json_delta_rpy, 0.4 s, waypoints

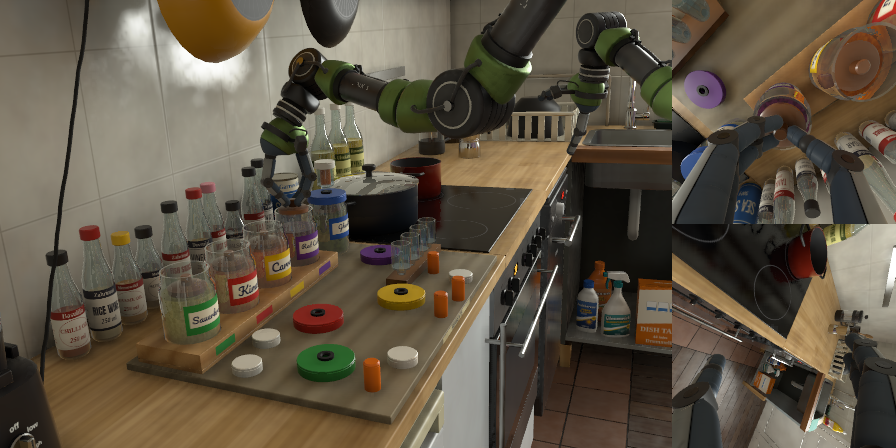R 352 -423 229, 61 -44 -65, 53 -38 76, 126, tips 0 -75 146, 12 74 147, -12 74 147. L 670 175 161, -2 -2 -100, 53 85 -3, 5, tips 0 11 145, 12 -10 146, -12 -12 146. Base. Camera -113 1100 460, 57 -77 -28, -81 -58 -6

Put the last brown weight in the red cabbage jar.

{"right": {"position": {"x": 0.0, "y": -0.7, "z": -0.3}, "index": {"index_x": 0.0, "index_y": -0.1, "index_z": 0.0}, "middle": {"middle_x": 0.0, "middle_y": -0.1, "middle_z": 0.0}}, "left": {"position": {"x": -0.2, "y": -0.2, "z": -23.9}, "rotation": {"roll": -0.5, "pitch": -0.2, "yaw": 0.0}, "grip": 0.00, "thumb": {"thumb_x": 0.0, "thumb_y": -8.9, "thumb_z": -3.9}, "index": {"index_x": 0.0, "index_y": 6.0, "index_z": -2.5}, "middle": {"middle_x": 0.0, "middle_y": 9.9, "middle_z": -4.0}}}
